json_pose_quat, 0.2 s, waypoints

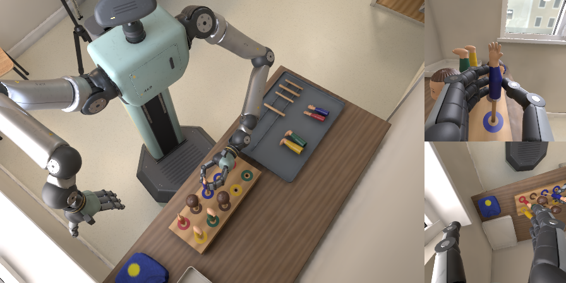R 431 -442 462, 0 0 -100, 0 100 0, 126, tips 0 -75 145, 23 74 147, 0 74 147, -23 74 147. L 468 -81 161, 22 -98 0, -98 -21 -4, 19, tips 0 19 144, 23 -19 146, 0 -18 146, -23 -17 147. Base. Camera 882 -292 1454, -37 24 -90, 64 76 -6
{"right": {"position": [0.431, -0.442, 0.462], "rotation": [0.001, 0.000, -1.000, -0.001], "gripper": 0.126, "thumb": [0.000, -0.075, 0.145], "index": [0.023, 0.074, 0.147], "middle": [0.000, 0.074, 0.147], "ring": [-0.023, 0.074, 0.147]}, "left": {"position": [0.468, -0.081, 0.161], "rotation": [0.433, 0.543, -0.452, 0.559], "gripper": 0.019, "thumb": [0.000, 0.019, 0.144], "index": [0.023, -0.019, 0.146], "middle": [0.000, -0.018, 0.146], "ring": [-0.023, -0.017, 0.147]}, "base": [0.000, 0.000, 0.000]}

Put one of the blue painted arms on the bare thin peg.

{"right": {"position": [0.431, -0.441, 0.462], "rotation": [0.001, 0.000, -1.000, 0.000]}, "left": {"position": [0.469, -0.082, 0.160], "rotation": [0.433, 0.542, -0.451, 0.562], "gripper": 0.005, "thumb": [0.000, 0.006, 0.140], "index": [0.023, -0.012, 0.144], "middle": [0.000, -0.012, 0.144], "ring": [-0.023, -0.009, 0.145]}}
